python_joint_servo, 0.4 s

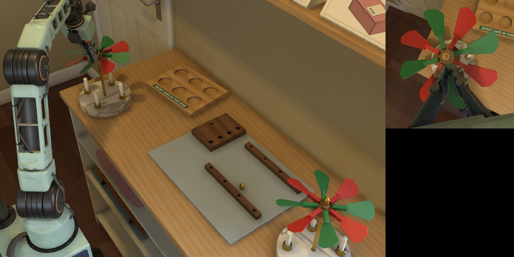R joints -53 17 -1 77 -5 65 14, 410 453 1097, 28 23 -93, 64 -77 0, 9. Torso joints 242. Base. Camera -91 -937 2019, 41 62 -67, 83 -56 -2
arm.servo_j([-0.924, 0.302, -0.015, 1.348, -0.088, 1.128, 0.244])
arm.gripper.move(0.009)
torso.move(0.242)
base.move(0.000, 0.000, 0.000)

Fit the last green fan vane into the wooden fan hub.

arm.servo_j([-0.923, 0.302, -0.014, 1.348, -0.087, 1.129, 0.243])
arm.gripper.move(0.024)
